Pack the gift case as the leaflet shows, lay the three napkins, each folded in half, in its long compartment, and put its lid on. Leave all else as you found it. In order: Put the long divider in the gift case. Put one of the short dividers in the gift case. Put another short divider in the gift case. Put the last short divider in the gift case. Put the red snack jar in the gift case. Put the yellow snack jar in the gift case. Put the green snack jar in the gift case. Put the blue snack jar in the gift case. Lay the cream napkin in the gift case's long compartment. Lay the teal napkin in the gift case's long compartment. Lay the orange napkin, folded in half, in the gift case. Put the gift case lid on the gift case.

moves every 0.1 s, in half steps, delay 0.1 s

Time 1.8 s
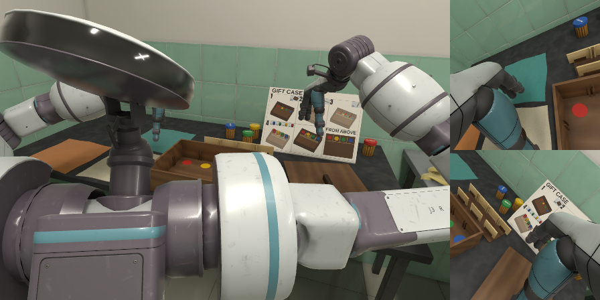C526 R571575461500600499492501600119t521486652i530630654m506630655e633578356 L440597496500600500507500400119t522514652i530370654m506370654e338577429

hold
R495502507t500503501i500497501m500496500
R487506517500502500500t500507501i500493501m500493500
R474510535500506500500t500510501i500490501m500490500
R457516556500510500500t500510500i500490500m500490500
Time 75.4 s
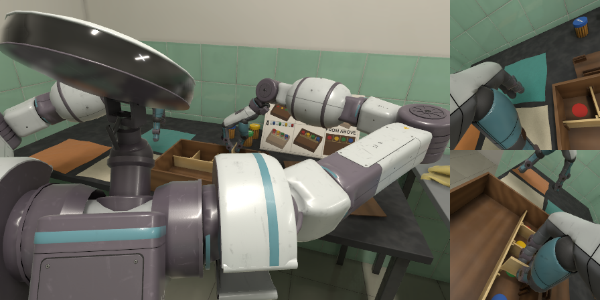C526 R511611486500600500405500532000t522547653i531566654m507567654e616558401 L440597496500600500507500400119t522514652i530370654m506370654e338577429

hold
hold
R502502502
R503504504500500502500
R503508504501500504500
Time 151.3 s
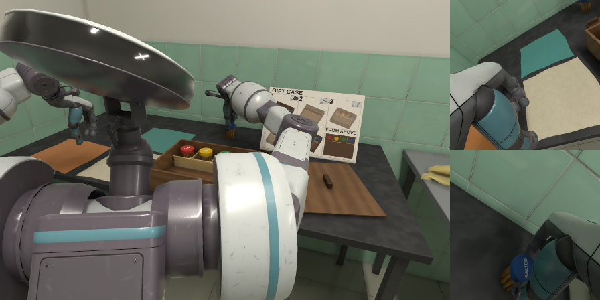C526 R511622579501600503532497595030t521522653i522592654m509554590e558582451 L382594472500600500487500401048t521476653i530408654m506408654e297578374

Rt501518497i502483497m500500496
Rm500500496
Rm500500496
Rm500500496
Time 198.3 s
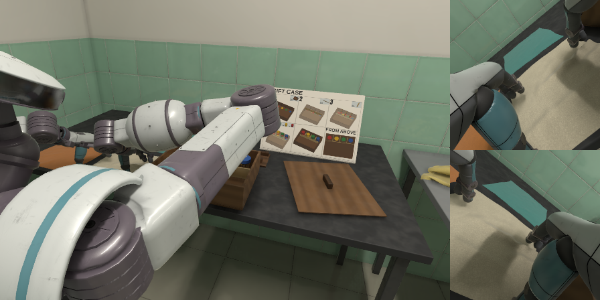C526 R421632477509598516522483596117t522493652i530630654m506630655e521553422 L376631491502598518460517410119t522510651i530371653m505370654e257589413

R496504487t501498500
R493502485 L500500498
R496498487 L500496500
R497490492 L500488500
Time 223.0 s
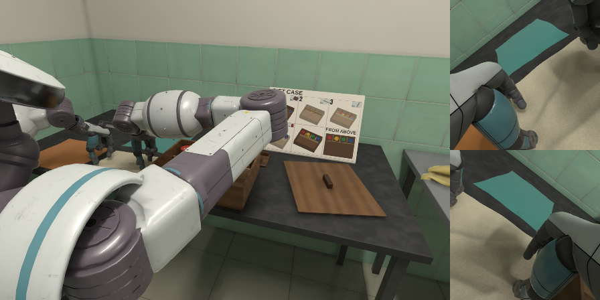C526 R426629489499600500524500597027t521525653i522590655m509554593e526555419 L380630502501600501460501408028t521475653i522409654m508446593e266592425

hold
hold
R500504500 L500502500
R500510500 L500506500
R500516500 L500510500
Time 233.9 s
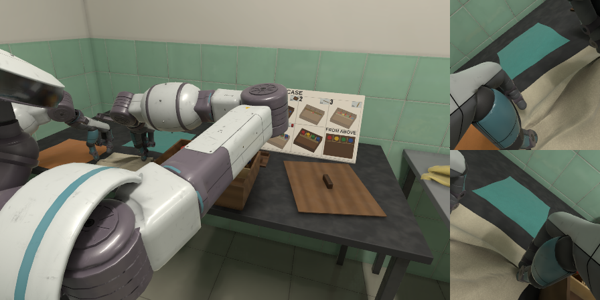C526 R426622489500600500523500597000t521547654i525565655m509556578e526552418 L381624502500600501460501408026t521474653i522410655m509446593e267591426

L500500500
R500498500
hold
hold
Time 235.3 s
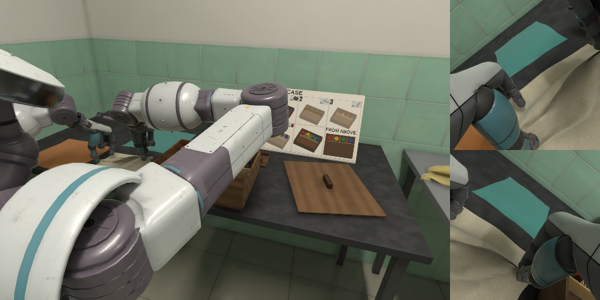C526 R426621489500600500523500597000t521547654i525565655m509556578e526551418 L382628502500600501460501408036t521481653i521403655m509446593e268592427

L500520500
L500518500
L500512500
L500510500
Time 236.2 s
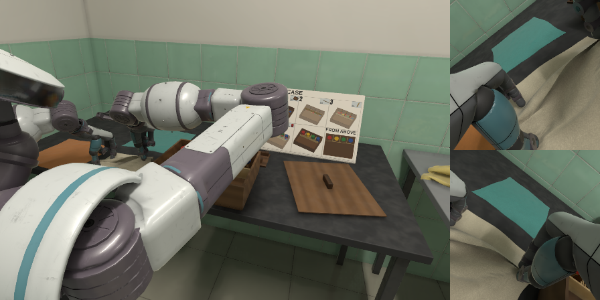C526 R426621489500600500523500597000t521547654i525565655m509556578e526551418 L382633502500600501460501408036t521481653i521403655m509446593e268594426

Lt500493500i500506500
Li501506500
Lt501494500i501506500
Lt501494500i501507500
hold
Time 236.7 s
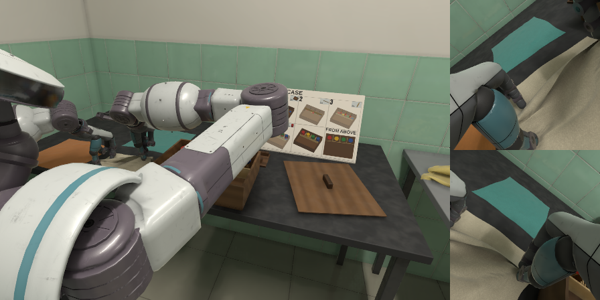C526 R426621489500600500523500597000t521547654i525565655m509556578e526551418 L382633502500600501460501408031t521478654i522408655m509446593e268594426

Lt501494500i501507500
Lt500494499i501507499
Lt500493499i501508499
Lt500493500
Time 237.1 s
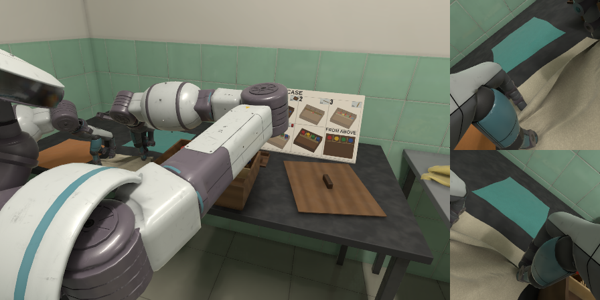C526 R426621489500600500523500597000t521547654i525565655m509556578e526551418 L382633502500600501460501408024t521474654i523414655m509446593e268594426

Li500504500
Lt500493499i500503500
Lt500491499i500503500
Lt500491499i500504500
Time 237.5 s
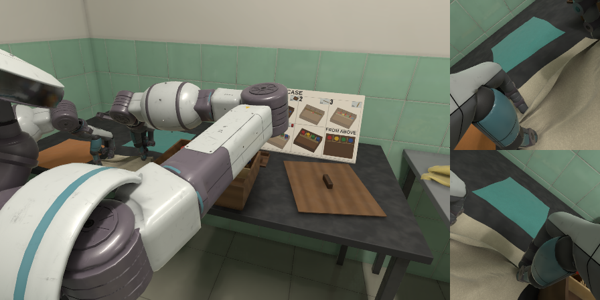C526 R426621489500600500523500597000t521547654i525565655m509556578e526551418 L382633501500600500460500408019t521472654i523421655m509446593e268594426

hold
Lt500492499i500504500
Lt500492499i500504500
Li500504500
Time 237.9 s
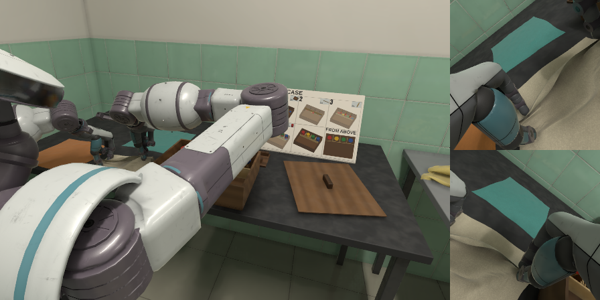C526 R426621489500600500523500597000t521547654i525565655m509556578e526551418 L382633501500600500460500408013t521468654i524425655m509446593e268594426

Lt501493499i501505500
Lt501495500i501505500
Lt500496500i501505500
Lt500496500i501506500
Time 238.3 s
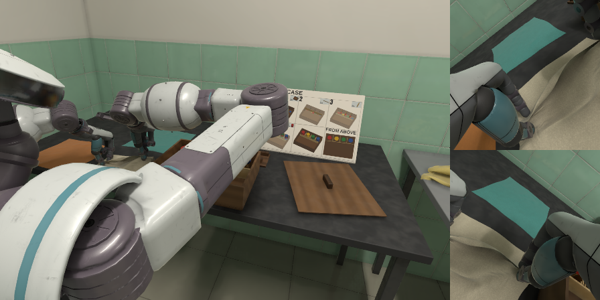C526 R426621489500600500523500597000t521547654i525565655m509556578e526551418 L382633502500600501460501408002t521460653i524429655m509446593e268594426

Lt500496500i501507499
Lt500496500i501508498
Lt500496500i501508498
Lt500495500
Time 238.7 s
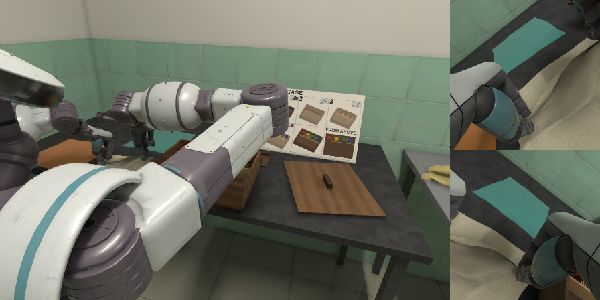C526 R426621489500600500523500597000t521547654i525565655m509556578e526551418 L382633502500600501460501408000t522455653i525433656m509446593e268594426

Lt500499500i500502500
Lt500495498i501507498m500500499
Lt501491497i502510497m500501496
hold
Lm500500496
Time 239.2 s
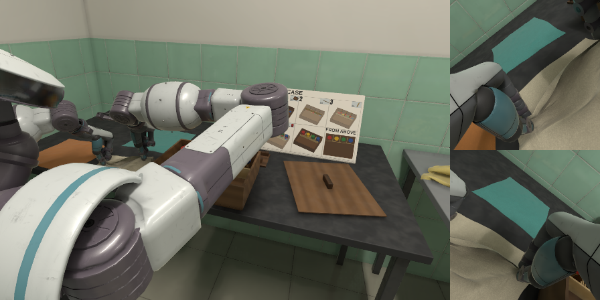C526 R426621489500600500523500597000t521547654i525565655m509556578e526551418 L382633502500600501460501408000t521455653i525435655m509446591e268594426

Lm500500496
Lm500500496
Lm500500496
Lm500500496
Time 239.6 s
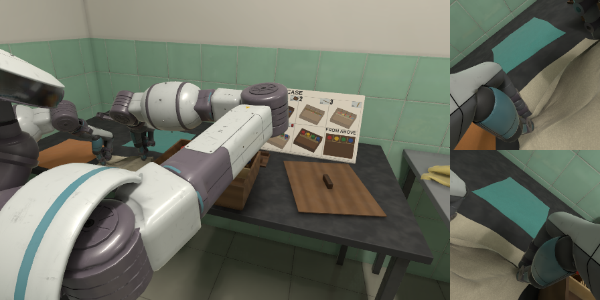C526 R426621489500600500523500597000t521547654i525565655m509556578e526551418 L382633502500600501460501408000t522455653i525435655m509446586e268594426

L500504498m500500496
L500502498
L500496500m500499498
L500490500m500499498
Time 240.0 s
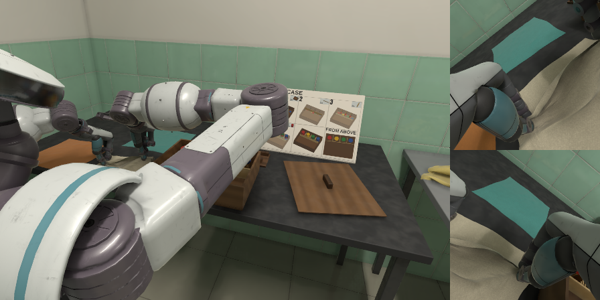C526 R426621489500600500523500597000t521547654i525565655m509556578e526551418 L382633502500600501460501408000t522455653i526435655m509446581e268594426

L500486500i501509497m500498498e498488502
Re498496500 L498484500
L498484500
L500484500
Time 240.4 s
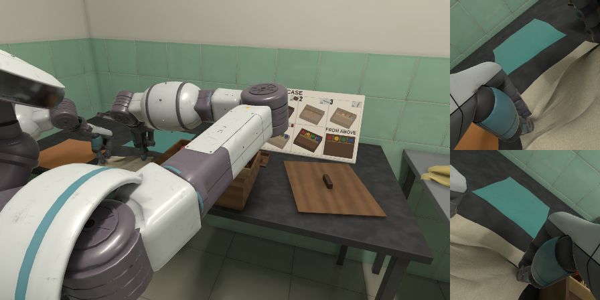C526 R426621489500600500523500597000t521547654i525565655m509556578e526551418 L382631502500600501460501408000t522455653i525435655m509444579e268593427

R500498500 L500480500
R500496500 L500480500
R500494500 L498480500
R500492500 L498480502
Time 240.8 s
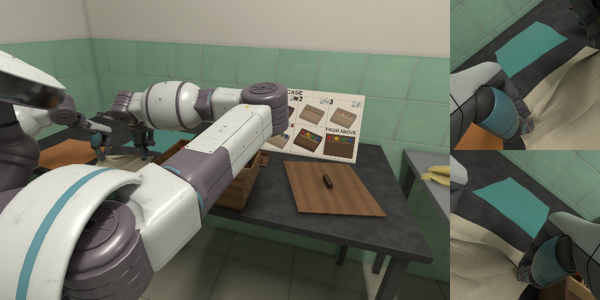C526 R426621489500600500523500597000t521547654i525565655m509556578e526551418 L382627502500600501460501408000t522454653i525436655m509444579e268592427

R500492500 L498478502
R500494500 L500478502
R500494498 L500478502
R500494498 L498478500
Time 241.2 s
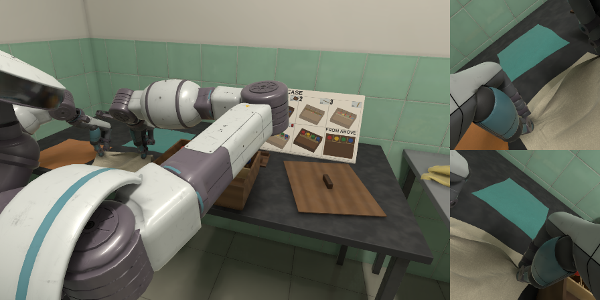C526 R426619489500600500523500597000t521547654i525565655m509556578e526550418 L382623502500600501460501408000t522454653i525436655m509444579e268591428

R500492500 L498478500
R502494500 L498478500
R502494500 L500480502
R500496500 L500486502
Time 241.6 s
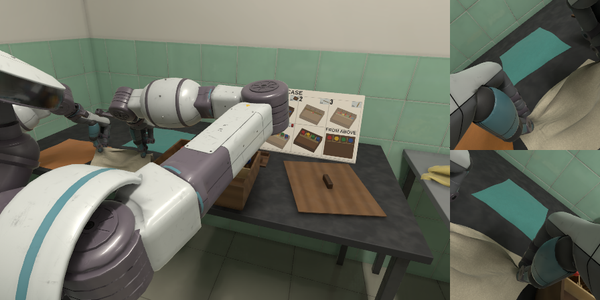C526 R426618489500600500523500597000t521547654i525565655m509556578e526550417 L381618502500600501460501408000t522454653i525436655m509444579e269590428

L500492500
L498496500
hold
hold
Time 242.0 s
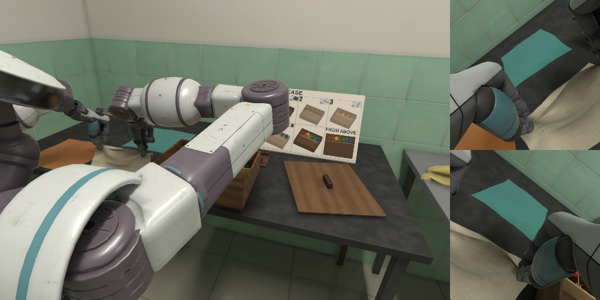C526 R426617489500600500523500597000t521547654i525565655m509556578e526549417 L381616502500600501460501408000t522454653i525436655m509444579e269589429

hold
R502496500 L500496500e498492498
R502490498 L500492500
R502482498 L500482500
R500476498e501484496 L500478500
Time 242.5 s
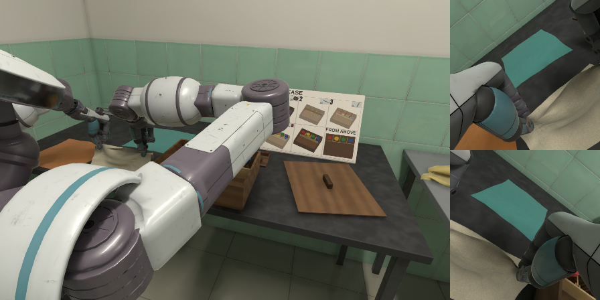C526 R426616489500600500523500597000t521547654i525565655m509556578e526549417 L381615502500600501460501408000t522454653i525436655m509444579e269588429

R502470500e501478494 L500470500e503494504
R502468500e501480494 L498468500e501490504
R502470498e503484493 L498470500
R502468498e501482494 L498470500
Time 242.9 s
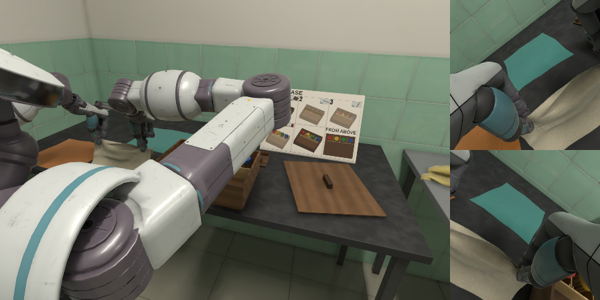C526 R427611488500600500523500597000t521547654i525565655m509556578e526545416 L381610502500600501460501408000t522454653i525436655m509444579e270586429

R502466498 L502466500
R504462497 L502462498
R503464495 L504464497
R506462497 L504462497
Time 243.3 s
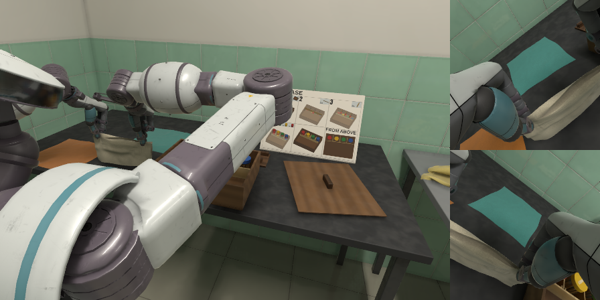C526 R427604488500600500523500597000t521547654i525565655m509556578e527542414 L381603502500600501460501408000t522454653i525436655m509444579e270584431

R506462497 L504462499
R506464497e504478489 L504464497
R504472497 L504474497
R502482500 L502482498
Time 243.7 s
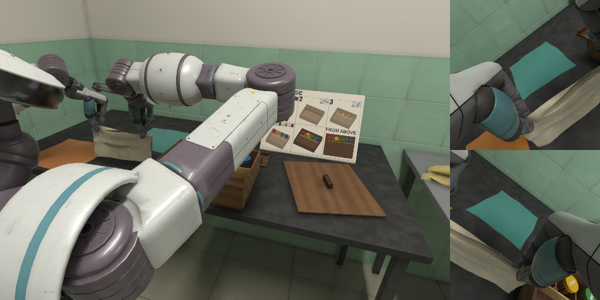C526 R428596487500600500523500597000t521547654i525565655m509556578e527538413 L382595502500600501460501408000t522454653i525436655m509444579e272582433

hold
hold
hold
L500500500
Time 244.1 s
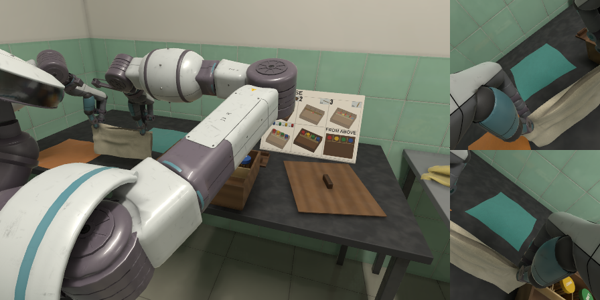C526 R428594487500600500523500597000t521547654i525565655m509556578e527537412 L382593501500600501460501408000t522454653i525436655m509444579e273581433

hold
hold
R500500500
hold
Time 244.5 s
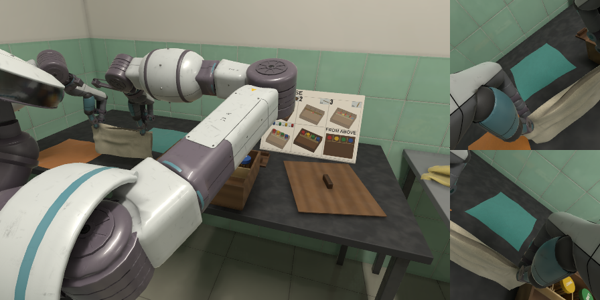C526 R428594487500600500523500597000t521547654i525565655m509556578e527537412 L382593501500600501460501408000t522454653i525436655m509444579e273581433

hold
hold
hold
hold
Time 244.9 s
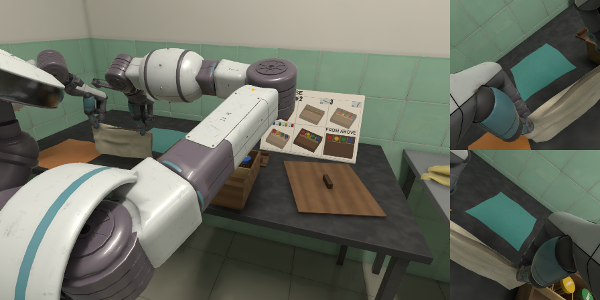C526 R428594487500600500523500597000t521547654i525565655m509556578e527537412 L382593501500600501460501408000t522454653i525436655m509444579e273581433

hold
hold
hold
hold
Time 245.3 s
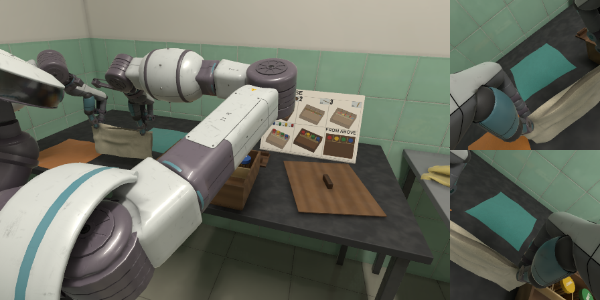C526 R428594487500600500523500597000t521547654i525565655m509556578e527537412 L382593501500600501460501408000t522454653i525436655m509444579e273581433

hold
hold
hold
R500498498 L500498500
R501496496 L502494498
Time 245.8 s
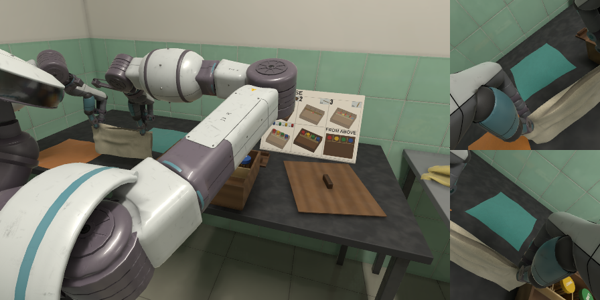C526 R428594487500600500523500597000t521547654i525565655m509556578e527537412 L382593501500600501460501408000t522454653i525436655m509444579e273581433

R501490494 L503490493
R502486489 L503486491
R501480486 L504480489
R503476483 L506476487
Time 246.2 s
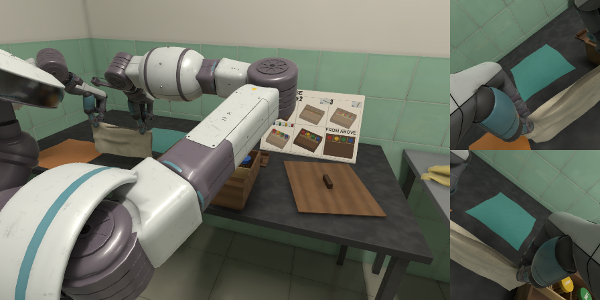C526 R428592486500600500523500597000t521547654i525565655m509556578e528536411 L382591500500600501460501408000t522454653i525436655m509444579e273581434

R502472479 L507472484
R504470477 L507470482
R506472477e509482484 L511470480
R510474476498500500500e513482481 L513474479e505484507
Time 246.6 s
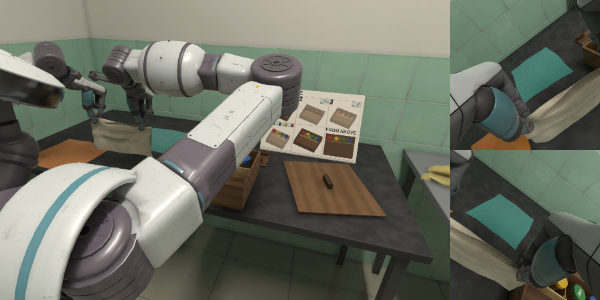C526 R429587482500600500523500597000t521547654i525565655m509556578e529534409 L384586497500600501460501408000t522454653i525436655m509444579e274579435

R515478473e518486478 L518480476
R523482471e524492475 L524482473
R529490468e530498472 L533488470498500500500
R534496465498500500500e533502470 L537494469
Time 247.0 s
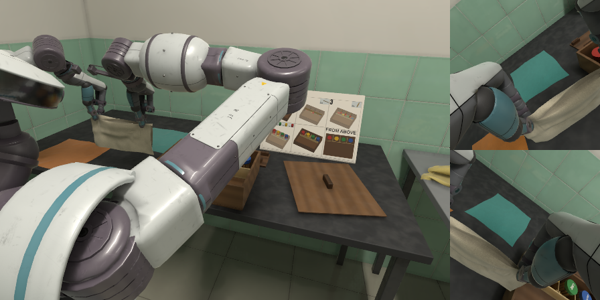C526 R432582477500600500523500597000t521547654i525565655m509556578e533531405 L387581493500600501460501408000t522454653i525436655m509444579e276576437

R540498464e538504465 L543498466498500500500
R544500464498500500500e544506460 L542500464
R544500464e542508460 L544500464498500500500
R545500466496500501500e538508461 L544500464
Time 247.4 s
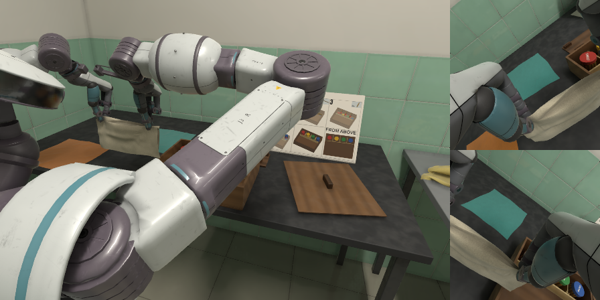C526 R440582469500600499523501597000t521547654i525565655m509556578e541532398 L395581486500600500460500408000t522454653i525436655m509444579e282575441

R544502464e539510458 L544502464498500500500
R544502464 L544502464496500501500
R544500464498500500500e538526463 L544502464
R544500464e539538467 L546500463
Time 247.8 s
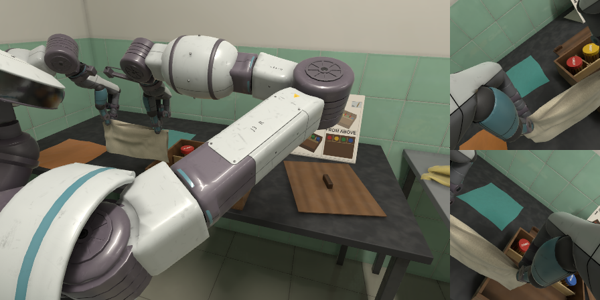C526 R449582462499600498523502597000t521547654i525565655m509556578e549534389 L404581478500600499460499408000t522454653i525436655m509444579e289574447

R546502463e538536463 L544502464498500502500
R544502464498500498500 L546500463
R544502464496500501500 L544500462
R544500464 L544500464498500500500e543486523
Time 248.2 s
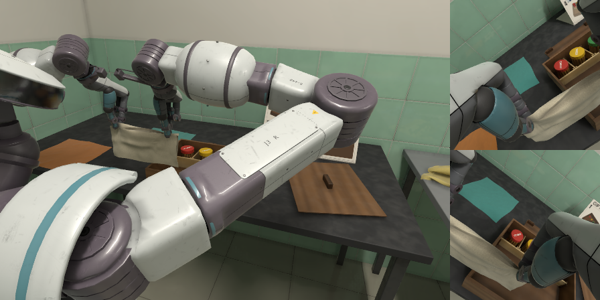C526 R458582454499600497523503597000t521547654i525565655m509556578e557540381 L413581470499600498460497408000t522454653i525436655m509444579e297573452

R544502464 L544502464e538470518
R544502464498500498500 L544500464498500500500e535458514
R544502464 L544500464498500500500e539464515
R544500462496500501500 L544500462e537460514
